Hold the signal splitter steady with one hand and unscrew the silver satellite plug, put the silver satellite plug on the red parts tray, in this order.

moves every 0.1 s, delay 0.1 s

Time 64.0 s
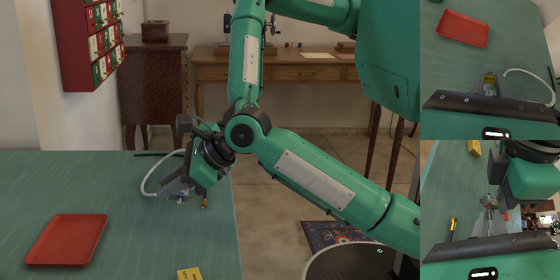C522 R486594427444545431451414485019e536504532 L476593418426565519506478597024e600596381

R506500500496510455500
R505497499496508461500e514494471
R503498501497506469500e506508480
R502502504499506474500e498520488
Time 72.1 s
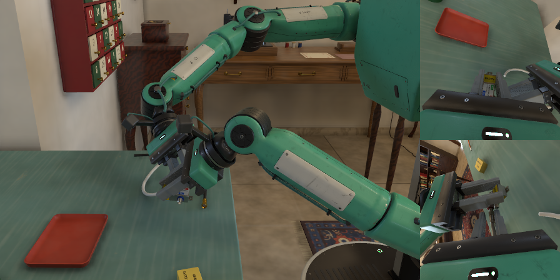C522 R488594425535557426431569520019e533528531 L475593418426565519506478597024e600595381

hold
R512503502500499499481
L501500501
hold
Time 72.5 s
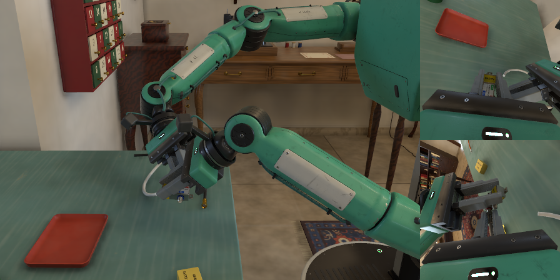C522 R488594425535557426431569521011e533528531 L476593419427565519506478597024e600595381

hold
hold
R509502501501497506500
R505501502501496516500e502512491
R504501502502494527500e499503501
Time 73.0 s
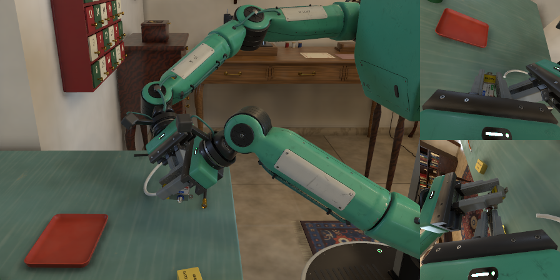C522 R488594425532560427426564520011e532525533 L476593418427565519506478597024e600595381

R503501502503491538500
R501500501503490545500
R500499501503489547500
R499500501504489547500
